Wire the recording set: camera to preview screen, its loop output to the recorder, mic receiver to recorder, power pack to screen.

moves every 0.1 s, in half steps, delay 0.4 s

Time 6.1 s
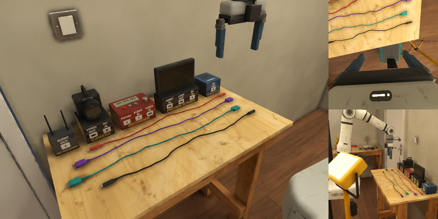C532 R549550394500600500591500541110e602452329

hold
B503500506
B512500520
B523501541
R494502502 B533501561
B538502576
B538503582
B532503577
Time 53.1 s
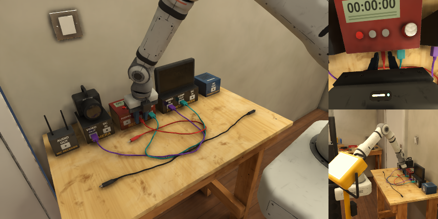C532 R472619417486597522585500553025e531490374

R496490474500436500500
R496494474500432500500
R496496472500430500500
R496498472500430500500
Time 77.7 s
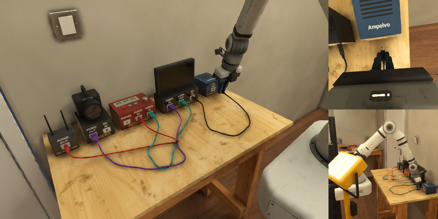C532 R557617463487597522587500550010e579481403

R498500507
R497500514500498500500
R495500515
R494500513
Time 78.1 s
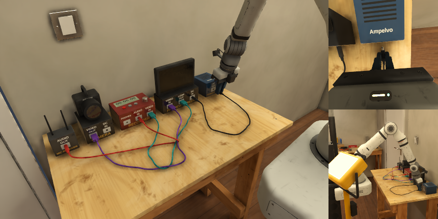C532 R556619464486597522585500553010e578483405

R492498514
R490500514
R489498517503500501500
R488500519
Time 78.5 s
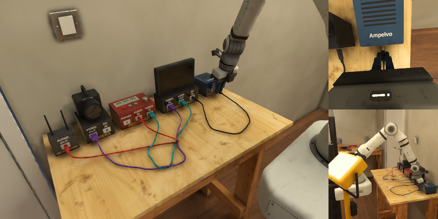C532 R555619466486597522585501553010e578484406

R487500522505500502500
R487500522505500502500
hold
hold
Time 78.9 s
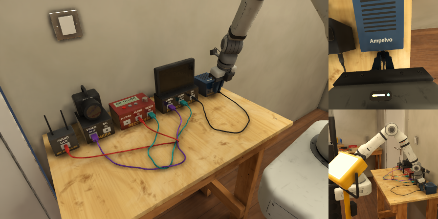C532 R554619468486597521585500553010e577485406

R490498514
R497498508503500501500
R500498500
R503498497500500500500
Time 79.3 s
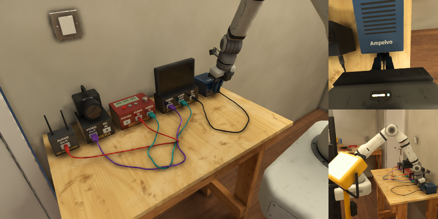C532 R553619469486597522585500553010e577486407

R502498495
hold
hold
R502498495500500500515
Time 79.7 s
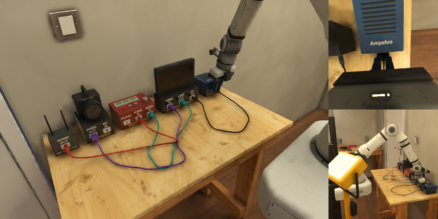C532 R553619469486597522585500553010e577485407

hold
hold
hold
hold
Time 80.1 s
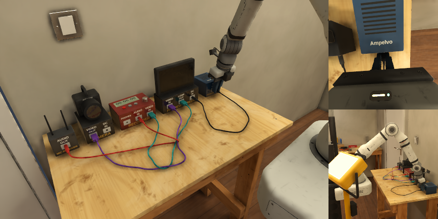C532 R553619469486596522585500553010e577485406

hold
R503486497
R506466489
R516444475500500500515
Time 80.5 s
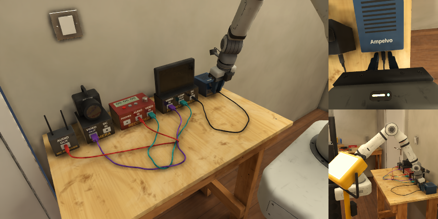C532 R554619469486597522585500553025e577485406

R528428455
R536420442500500500529
R541418433
R540420431500500500525
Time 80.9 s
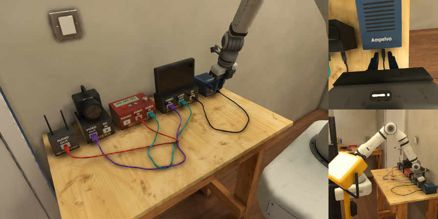C532 R555614467486597522585500553025e578482404

R541422433
R534432442497500499515
R527448458
R518468474
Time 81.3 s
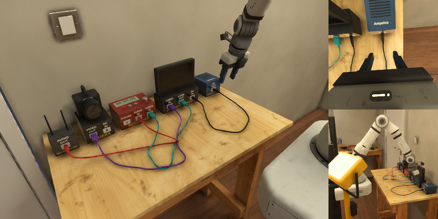C532 R562598455486596522585500553059e584469390

R511482483
R503490492
hold
hold
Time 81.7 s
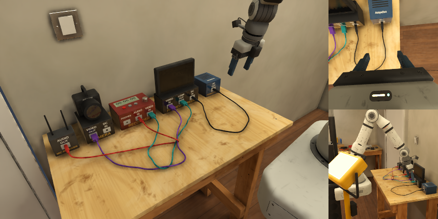C532 R569585445486597522585500553079e591459373

hold
hold
hold
hold
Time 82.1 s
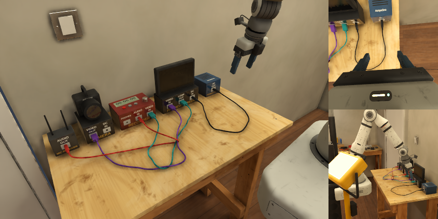C532 R570584443486597522585500553079e592458370

hold
hold
hold
hold
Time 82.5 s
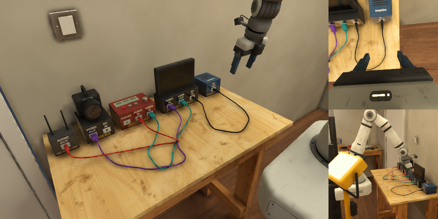C532 R570584443486597522585500553079e592458370

hold
hold
hold
hold
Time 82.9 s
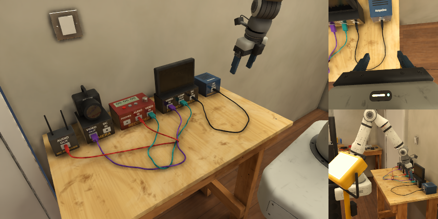C532 R570584443486597522585500553079e592458370

done
